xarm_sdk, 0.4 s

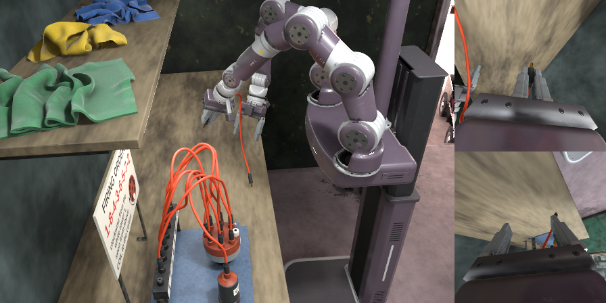R 350 -238 967, 31 40 -86, -85 52 -7, 80. L 488 -91 1137, 46 -31 -83, 89 21 41, 14. Base. Camera 416 1068 1831, 1 -81 -58, -100 3 -6
right.set_servo_cartesian([350.0, -237.8, 966.9, -175.7, 30.3, -119.3])
right.set_gripper_position(727)
left.set_servo_cartesian([488.2, -91.3, 1136.7, 153.9, 21.8, 93.2])
left.set_gripper_position(123)
base.move(0.0, 0.0, 0.0)

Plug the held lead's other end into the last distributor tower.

right.set_servo_cartesian([349.0, -249.9, 960.3, -179.4, 34.5, -125.0])
left.set_servo_cartesian([488.1, -91.2, 1136.7, 154.0, 21.8, 93.3])
left.set_gripper_position(3)
base.move(0.0, 0.2, 0.0)
